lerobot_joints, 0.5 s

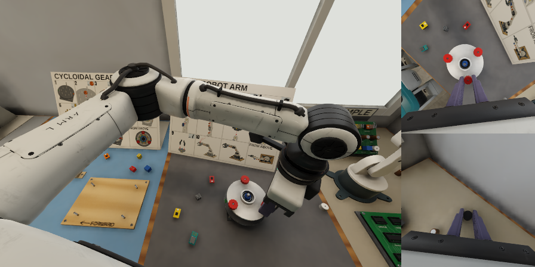R joints 85 50 -114 35 -91 40 38, 644 -670 21, 44 -39 -81, -67 -74 0, 26. L joints 92 -2 -90 94 92 -90 -12, 346 -89 94, 0 0 -100, 95 -31 0, 24. Torso joints 320. Base. Head 18 44. Camera 148 26 494, 69 22 -69, 31 -95 0
{"right_j1.pos": 85.0, "right_j2.pos": 49.6, "right_j3.pos": -114.2, "right_j4.pos": 35.1, "right_j5.pos": -90.6, "right_j6.pos": 40.3, "right_j7.pos": 37.7, "right_grip.pos": 21, "left_j1.pos": 91.8, "left_j2.pos": -2.1, "left_j3.pos": -90.2, "left_j4.pos": 94.3, "left_j5.pos": 91.7, "left_j6.pos": -89.9, "left_j7.pos": -11.9, "left_grip.pos": 19, "t1.pos": 320.3, "forward.pos": 0.0, "left.pos": 0.0, "turn_left.pos": 0.0, "pan.pos": 17.9, "tilt.pos": 43.6}

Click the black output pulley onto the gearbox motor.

{"right_j1.pos": 84.8, "right_j2.pos": 49.4, "right_j3.pos": -114.1, "right_j4.pos": 34.7, "right_j5.pos": -90.4, "right_j6.pos": 40.2, "right_j7.pos": 37.4, "right_grip.pos": 0, "left_j1.pos": 90.6, "left_j2.pos": -2.0, "left_j3.pos": -89.5, "left_j4.pos": 94.1, "left_j5.pos": 90.8, "left_j6.pos": -90.5, "left_j7.pos": -76.3, "left_grip.pos": 1, "t1.pos": 320.4, "forward.pos": -0.2, "left.pos": 0.0, "turn_left.pos": 0.0, "pan.pos": 17.8, "tilt.pos": 43.6}
